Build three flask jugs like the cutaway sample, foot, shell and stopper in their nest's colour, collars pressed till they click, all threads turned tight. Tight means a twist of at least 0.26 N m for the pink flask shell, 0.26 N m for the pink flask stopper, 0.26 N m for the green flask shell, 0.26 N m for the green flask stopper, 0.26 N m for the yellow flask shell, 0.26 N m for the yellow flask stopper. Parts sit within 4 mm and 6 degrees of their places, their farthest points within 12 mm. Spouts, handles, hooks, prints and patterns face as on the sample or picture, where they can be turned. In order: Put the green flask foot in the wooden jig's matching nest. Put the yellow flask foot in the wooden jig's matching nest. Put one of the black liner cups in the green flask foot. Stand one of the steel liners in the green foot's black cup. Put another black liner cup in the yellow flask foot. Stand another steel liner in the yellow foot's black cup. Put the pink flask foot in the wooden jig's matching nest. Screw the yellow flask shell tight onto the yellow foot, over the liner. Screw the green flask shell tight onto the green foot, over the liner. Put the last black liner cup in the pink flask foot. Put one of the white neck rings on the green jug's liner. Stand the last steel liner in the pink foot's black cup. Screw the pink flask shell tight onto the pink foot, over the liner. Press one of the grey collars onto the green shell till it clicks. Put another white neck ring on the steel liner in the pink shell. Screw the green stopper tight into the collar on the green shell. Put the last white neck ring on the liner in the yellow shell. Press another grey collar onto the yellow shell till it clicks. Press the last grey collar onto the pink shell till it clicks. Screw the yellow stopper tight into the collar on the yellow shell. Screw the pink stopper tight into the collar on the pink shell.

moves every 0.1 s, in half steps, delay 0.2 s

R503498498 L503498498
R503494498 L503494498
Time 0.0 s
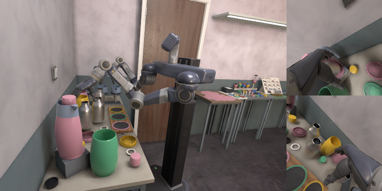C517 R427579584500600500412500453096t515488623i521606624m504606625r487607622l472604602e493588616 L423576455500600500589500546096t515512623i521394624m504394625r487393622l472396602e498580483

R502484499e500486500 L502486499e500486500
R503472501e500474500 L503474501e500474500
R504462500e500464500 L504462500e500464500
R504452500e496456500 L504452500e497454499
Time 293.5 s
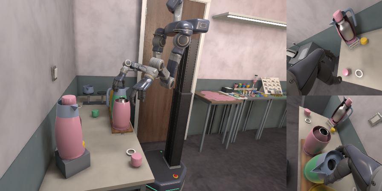C517 R457587574497600504458503409096t516488623i521602625m504603625r487601622l472596607e534557623 L498571452499600500567500574064t515493624i524414625m507414625r490460566l479461560e548555530

R500504504
R502496503
R502492503
R504490503
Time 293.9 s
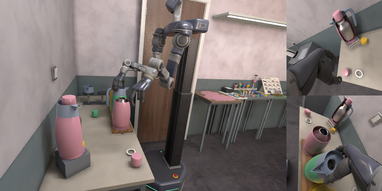C517 R457587574498600505458504409096t516490624i521603624m503603625r487601622l472596607e534557623 L497571452500600500567500574064t515493624i524414625m507414625r490460566l479461560e548556530

Rt500530504m501489501r501496501
hold
R504492503t499528504
hold
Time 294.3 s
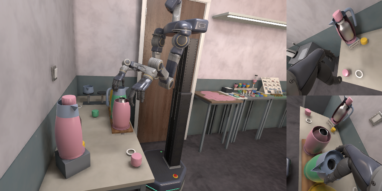C517 R457586574499600506459505409096t516491624i521604624m503604625r486602622l472596607e534557622 L497571452500600500567500574064t515493624i524414625m507414625r490460566l479461560e548556530

hold
hold
R501494502 L502512503500502500500t500503500i499497500m500496500
L502530503500504500500
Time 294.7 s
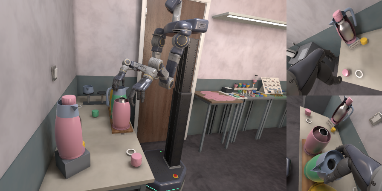C517 R457586574499600506458505409096t516490624i521604624m504604625r487602622l472596607e534557622 L497571452500600500567500574064t515493624i524414625m507414625r490460566l479461560e548556530

R502494503t498530504i499480504r501497501 L500558504500506500500t500503500
R502494503 L497580504500510500500i500499500
R501496502 L498594505500512500500
R501498502 L497598506498512501500
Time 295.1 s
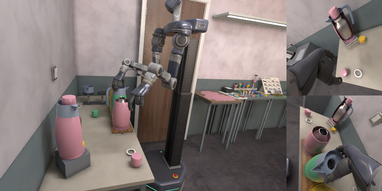C517 R457585575499600506458505409096t516491624i521604624m504605625r487603622l472596607e533557622 L497581452500600500570499571070t515496624i523411625m507410625r490460566l479461560e554556530

R501500502 L497600506498512501500
R504504503 L497600506501512502500
R504504503 L496600505501510502500
R504502503t499521504i499484503m500491501r501498500 L496600505498510501500
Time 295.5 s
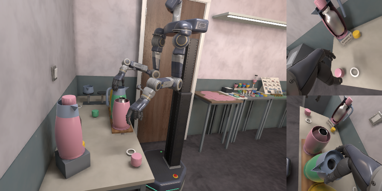C517 R456586575499600506458505409096t516491624i521604624m504605625r487603622l472596607e533557622 L496603453500600500577499564071t515496624i523411625m507410625r490460566l479461560e564557529

Rt499507502i500495502m500497501r500499500 L497600506498512501500
Rt500499500i500501500m500501500r500501500l500501500 L497598506498512501500
Ri500502500m500502500r500502500l500502499 L496598505500512500500e434494496
Rt500499500i500501500m500503499r500504499l500503499 L496598505500512500500e425490485
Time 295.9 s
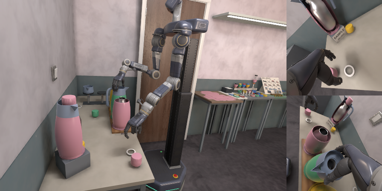C517 R457586575499600506458505409096t516488623i522606624m503605625r487603622l472596607e533557622 L494626454500600500582500558071t515496624i523411625m507410625r490460566l479461560e560557530

R500498500t500498499i500502499m500505498r500505499l500504498 L494586506498510501500
Rt499493496i499508495m500507496r500508496l500511494 L499568503497506499500
R504488500t499493495i499507496m501505497r501506497 L502538503
R507478501i499503498 L502510503500502500500
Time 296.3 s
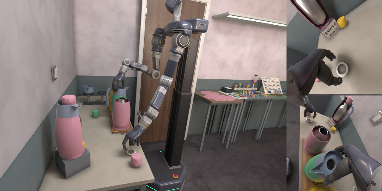C517 R456586575500600507458506409096t517485622i522608623m503609624r487608621l472599605e533557622 L493646455500600500586500552071t515496624i523411625m507410625r490460566l479461560e546555526

R505464502t499500500l499504497
R502454503500498500500t500502501l499503497
R493452504500494500500
R483458507497490499500t500500499e466494464
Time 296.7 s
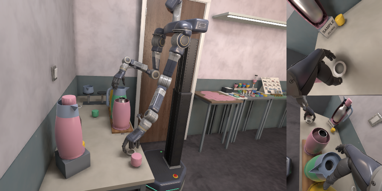C517 R457580575500600507459506409096t515480620i521613620m504613621r488613618l472608600e532557621 L493649455500600500586500551071t515496624i523411625m507410625r490460566l479461560e544555523

R466468512493484499500
R453480515492478498500
R452490518493478499500
R463496516493480499500
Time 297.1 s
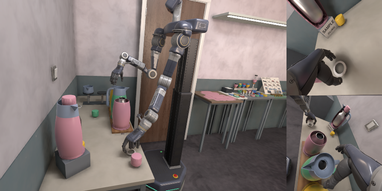C517 R451572576499600504468503405096t515481619i521613620m504613621r488613618l472607600e525556614 L493649455500600500586500551071t515496624i523411625m507410625r490460566l479461560e544555524

R481498511r500501500
hold
hold
L503500501
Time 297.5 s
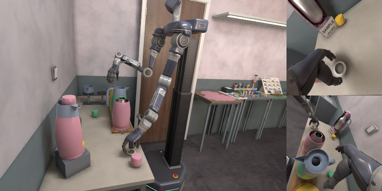C517 R444571579500600500479500402096t515481619i521613620m504613621r488613618l472607600e515553610 L493649455500600500586500551071t515496624i523411625m507410625r490460566l479461560e544555524

hold
R501500502500498500500
hold
hold
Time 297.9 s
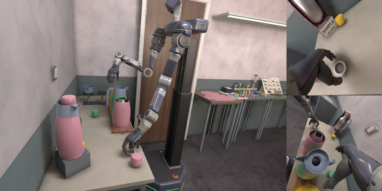C517 R445571578500600500479500402096t515481619i521613620m504613621r488614618l472607600e515553610 L493649455500600500586500551071t515496624i523411625m507410625r490460566l479461560e544555524

hold
hold
hold
L502498499
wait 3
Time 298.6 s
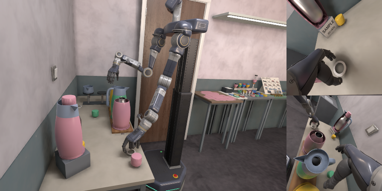C517 R445571579500600500480500402096t515481619i521613620m504613621r488614618l472608600e515553610 L493649455500600500586500551071t515496624i523411625m507410625r490460566l479461560e544555523

L501506506
L500514509
L501520506
L500522504
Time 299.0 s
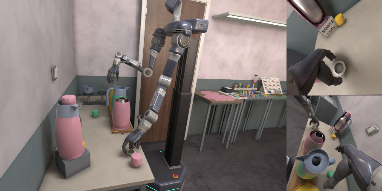C517 R445571579500600500480500402096t515481619i521613620m504613621r488614618l472608600e515553610 L493650455500600500586500551071t515496624i523411625m507410625r490460566l479461560e543555523

L501518502
L501510502
L501504502
L501500502
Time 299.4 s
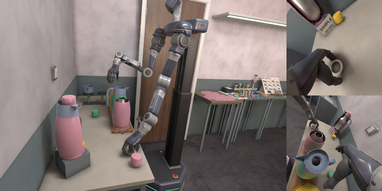C517 R444571578500600500480500402096t515481619i521613620m504613621r488614618l472608600e515553610 L493655456500600500586500551071t515496624i523411625m507410625r490460566l479461560e541554520

hold
Lt500495500i500504500m500504500
Lt500488500i500512500m500512500
Lt500494500i500502500m500502500
Li500501500m500502500
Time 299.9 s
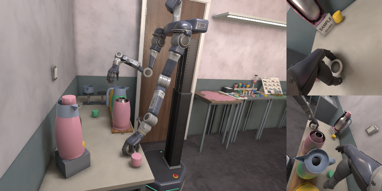C517 R445571579500600500480500402096t515481619i521613620m504613621r488614618l472608600e515553610 L493655456500600500586500551069t515495624i523411625m507411625r490460566l479461560e541554520

Lt500499500i500501500m500501500
Lt500494500i500505500m500505500r500500499l500500499
Lt501490499i500507499m500506499r500500497l501500497
Rl500503498 Lt501488499m500506499
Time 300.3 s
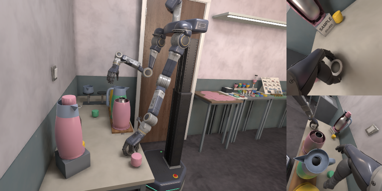C517 R445571578500600500480500402096t515481619i521613620m504613621r488614618l472608600e515553610 L493655456500600500586500551057t515489624i523417626m507416625r490460566l479461560e541554520

Lt501488499i500506500m500507499r500500497l501499497
Li499506500r500500497l501500497
Lr500500497l500500498
Lr500500497l500500498
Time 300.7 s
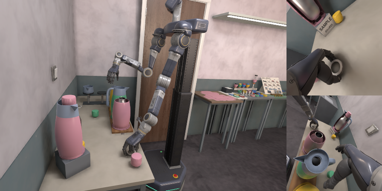C517 R445571579500600500480500402096t515481619i521613620m504613621r488614618l472610598e515553610 L493655456500600500586500551054t515488624i524419625m507419625r490460563l479461557e541554520

Rl500499500
L501496502r500499497l500499498
L501486502
L501472502
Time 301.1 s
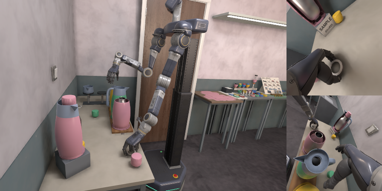C517 R445571579500600500480500402096t515481619i521613620m504613621r488614618l472610598e515553610 L493655456500600500586500551054t515488624i524419625m507419625r491460559l479460554e541554520

L501452506r499499499l500499499
Rl500500501 L498436517500504500500
L490426540500508500500
L481422561500510500500r500499499l500499499
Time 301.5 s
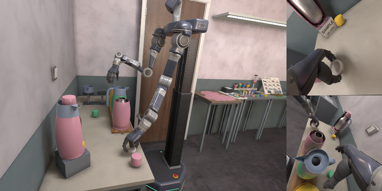C517 R444571578500600500480500402096t515481619i521613620m504613621r488614618l472610598e515553610 L493647457500600500586500550054t515488624i523419625m507419625r490459557l479459552e545555525

L477420570500512500500
L475422574500512500500
Rl500501499 L476424575501512502500
L476424575503512501500
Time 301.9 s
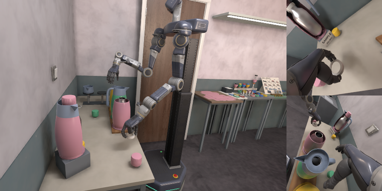C517 R445571579500600500480500402096t515481619i521613620m504613621r488614618l472610598e515553610 L489630469500600499590500543054t515488624i523419625m507419625r490458556l478458551e566557529

L476424575503512501500
L476422575500512500500
Rl499503498 L476422575500512500500
L476422575502512499500
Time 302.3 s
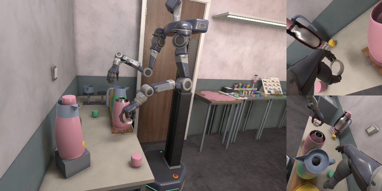C517 R444571578500600500480500402096t515481619i521613620m504613621r488614618l473609599e515552610 L483613486500600499594500534054t515488624i523419625m507419625r490458556l478458551e579555524

L477424573502512499500
Rl500500499 L475424574500514500500
Rl500499500 L475424574500514500500
L476428575500512500500
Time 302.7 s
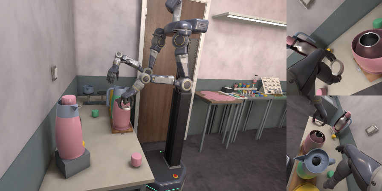C517 R445571579500600500480500402096t515481619i521613620m504613621r488614618l472611597e515552610 L477596502500600499597500525054t515488624i523419625m507419625r490458556l478458551e580555522

L474442581502512499500
Rl500500501 L471458587502514499500
L470480590500512500500
L472496585500510500500
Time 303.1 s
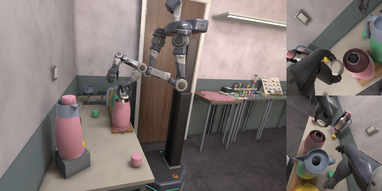C517 R444571579500600500480500402096t515481619i521613620m504613621r488614618l472610597e515553610 L472582520500600500599500516054t515488624i523419625m507419625r490458556l478458551e572557524

L484500553501506502500
L496500518
hold
hold
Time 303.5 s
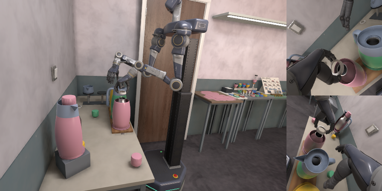C517 R444571579500600500480500402096t515481619i521613620m504613621r488614618l472610598e515553610 L466581534500600499600500510054t515488624i523419625m507419625r490458556l478458551e565557526

L502500499
hold
L501506502
L503514501
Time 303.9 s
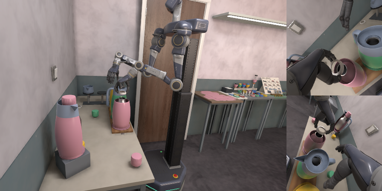C517 R445571579500600500480500402096t515481619i521613620m504613621r488614618l472610598e515553610 L467581534500600500600500510054t515488624i523419625m507419625r490458556l478458551e565557526

L504526500
L503534501
L503534501502500499500
L503530501
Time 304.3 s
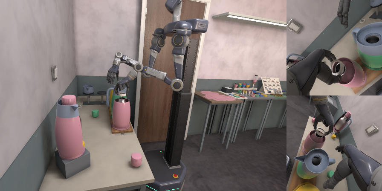C517 R444571579500600500480500402096t515481619i521613620m504613621r488614618l472610598e515553610 L467585534500600500600500510054t515488624i523419625m507419625r490458556l478458551e567557525

L503524501
L501520502
L503514501
L502508499
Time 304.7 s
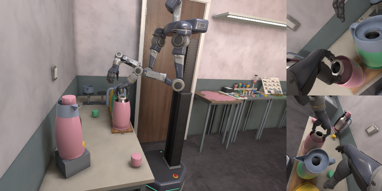C517 R444571579500600500480500402096t515481619i521613620m504613621r488614618l472610598e515553610 L467592534500600501600500510054t515488624i523419625m507419625r490458556l478458551e568557524

hold
hold
Lt500488499r500499500
hold
hold
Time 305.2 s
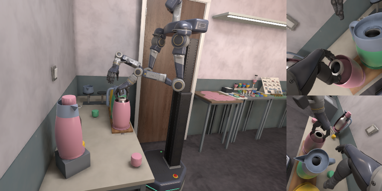C517 R445571579500600500480500402096t515481619i521613620m504613621r488614618l472610598e515553610 L467593534500600500600500510054t515488624i523419625m507419625r490458556l478458551e569557524

L502500503
hold
hold
L501500502t500491499i500504499m500504499
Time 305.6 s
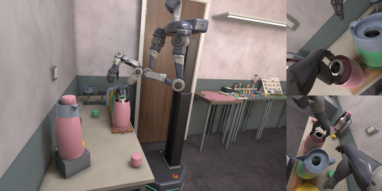C517 R444571579500600500480500402096t515481619i521613620m504613621r488614618l472610598e515553610 L467593534500600500600500510054t515488624i523419625m507419625r490457556l478458551e569557524

Lt500497500i500501500m500502500
Lt500501500i500499500m500499500
Lt500502500i500498500m500498500
Lt500503500i500497500m500497500
Lt500504500i500496500m500496500
Lt500504500i500495500m500496500r500501502l501502502
Li500497500r500502506l500501503
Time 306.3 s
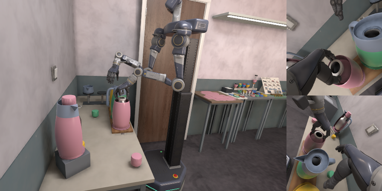C517 R444571579500600500480500402096t515481619i521613620m504613621r488614618l472610598e515553610 L466593535500600500600500510060t514491624i524416625m507416625r490457556l478458551e568557524

Lr500501504l501502506
Lr500501503l500501503
Lt501500500r500500502l501502503
Ll500501503
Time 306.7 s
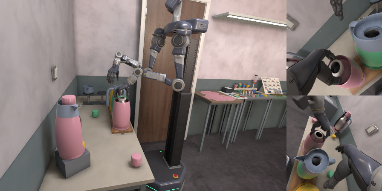C517 R444571579500600500480500402096t515481619i521613620m504613621r488614618l472610598e515553610 L466593535500600500600500510066t514494624i524413625m507413625r490459561l479460555e568557524

L503498501r500500502
Lr500500502
L503496501r500500502l500500501
L502492499r500500502
L503484496
L503468496
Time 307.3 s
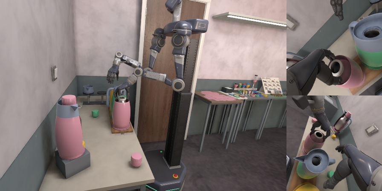C517 R444571579500600500480500402096t515481619i521613620m504613621r488614618l472610598e515553610 L467593535500600500600500510066t515494624i524413625m507413625r490459564l478461559e569557524

L502454499
L503450501
L503452501
L501468502
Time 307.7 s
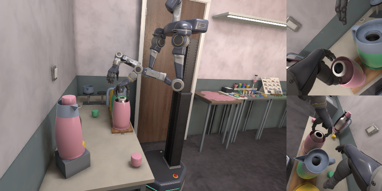C517 R444571579500600500480500402096t515481619i521613620m504613621r488614618l472610598e515553610 L467587534500600501600500510066t515494624i524413625m507413625r490459565l478461559e567557525

hold
hold
hold
L503498501
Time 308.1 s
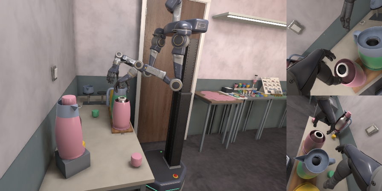C517 R444571579500600500480500402096t515481619i521613620m504613621r488614618l472610598e515553610 L467580534500600500600500510066t515494624i524413625m507413625r490459565l478461559e565557526

Ri500499500
Rt500501501i501498501m500499501r500498500
Rt500503502i502497502m500498501r500479502l500493504
Rt500505503i502495503m501495502r501442488l503462508
Rt500507503i502495503m502494503r502434463l507435488
Rt500504502r502455449l506442462
Rt500502501r502484462l508472457
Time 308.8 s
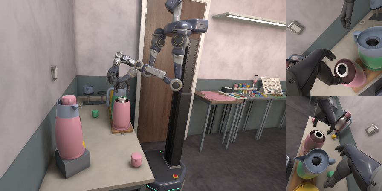C517 R444571579500600500480500402096t515483621i522610622m505611623r488585619l473596605e515553610 L467580534500600500600500510066t515494624i524413625m507413625r490459565l478461559e565557526

Rr501498483l502496475
Rl500500490
Rr500500498l500500496
B506497500
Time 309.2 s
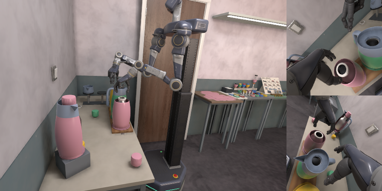C517 R444571579500600500480500402096t515488623i524606624m506607625r490540568l479539564e515553610 L467580534500600500600500510066t515494624i524413625m507413625r490459565l478461559e565557526

B516491500
Rl500500499 B527485500
B536481500
B544477500
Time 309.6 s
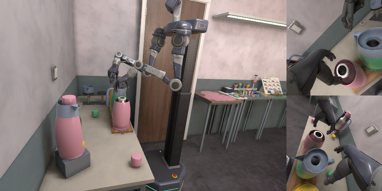C517 R443571579499600500480500402096t515488623i524606624m506606625r490540566l479539560e511552611 L465580535500600501600500510066t515494624i524413625m507413625r490459565l478461559e561557527

B548475500
B549474500
B547475500
B543477500
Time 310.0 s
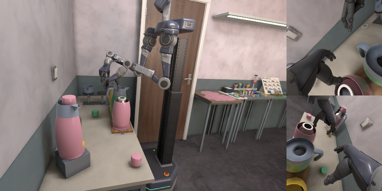C517 R421572584500600500480500402096t515488623i524606624m506606625r490540566l479539560e491552615 L443580540500600501600500510066t515494624i524413625m507413625r490459565l478461559e541557532

B537481500
B529485500
B518490500
hold
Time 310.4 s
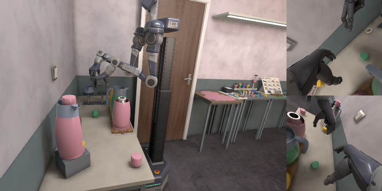C517 R399572589500600500480500402096t515488623i524606624m506606625r490540566l479539560e470553620 L421580545501600500600499510066t515494624i524413625m507413625r490459565l478461559e520557536

hold
hold
hold
hold
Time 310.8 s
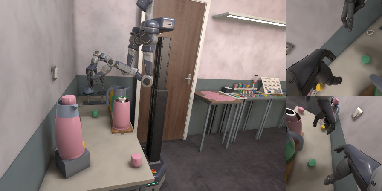C517 R394572590500600500480500402096t515488623i524606624m506606625r490540566l479539560e465553622 L416580546501600500600499510066t515494624i524413625m507413625r490459565l478461559e515557537

hold
hold
hold
hold
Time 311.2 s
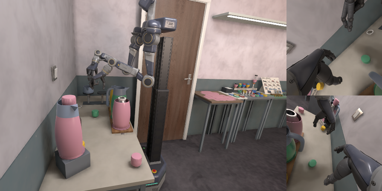C517 R395571590500600500480500402096t515488623i524606624m506606625r490540566l479539560e465552621 L417580545500600501600500510066t515494624i524413625m507413625r490459565l478461559e515557538

hold
R505512497t500509501i500496501m500495500 L512498489500496500500
R504530495t500510501i500488501m500487500 L523500476500490500500
R507556492500502500500t500508501i500487501m500487500 L542500456500482500500
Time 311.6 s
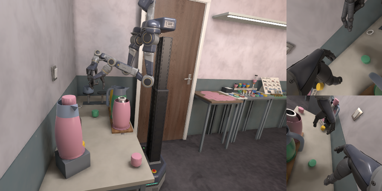C517 R395571590500600500480500402096t515488623i524606624m506606625r490540566l479539560e465553621 L417580546500600500600500510066t515494624i524413625m507413625r490459565l478461559e515557538

R510578485t500507500i500495500m500495500 L557500438500476500500
R515592482t500503500i500499500m500499500 L568500430500472500500
R517596481500502500500t500509501i500497500m500497500r500500499 L572498425500470500500
R514598485t500502500i500497500m500497500r500501500 L571498423500468500500
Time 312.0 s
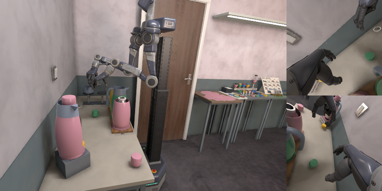C517 R395583588500600500479500402080t515498624i524594625m506594625r490540566l479539560e470554624 L425580536500600500598500522066t515494624i524413625m507413625r490459565l478461559e523556534

R512598484499502503500t500508500i500497500m500496500r500500499 L571500426500468500500
R514598483499502503500t500498500i500499500m500499500r500500501 L571500426499470498500
R514598483i501500500 L571500426499470498500e560474496
R514598483500502500500i500501500m500501500 L571500426500468500500e557472500
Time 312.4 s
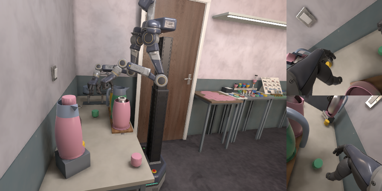C517 R398605584500600500478500403071t515505625i524591625m506591625r490540566l479539560e475556627 L440580519500600501589500545066t515494624i524413625m507413625r490459565l478461559e539552529

R514596483500504500500 L571502426500470500500
R511582487 L572504425499470498500
R508564493 L571506426499468498500
R503536498 L569512427500468500500
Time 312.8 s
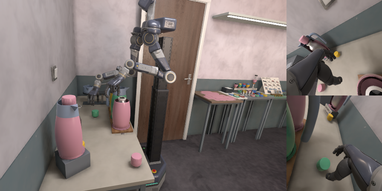C517 R401628580501600500476501403074t515503625i524591626m506591625r490540566l479539560e474556626 L456580502500600501577499564066t515494624i524413625m507413625r490459565l478461559e552546530

L570518429500470500500e525482520
R501500502 L566520431497472499500e519486517
L560520436497474499500e508492518
L545514454500480500500e501498513
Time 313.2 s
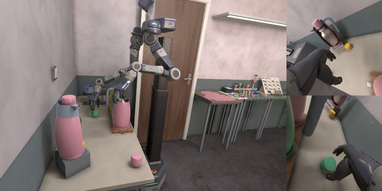C517 R402637579500600500475500403074t515503625i524591626m506591625r490540566l479539560e472555625 L471583485500600501559499581066t515494624i524413625m507413625r490459565l478461559e559541535

L528508473500488500500
L514504488499494498500
R501498502
hold
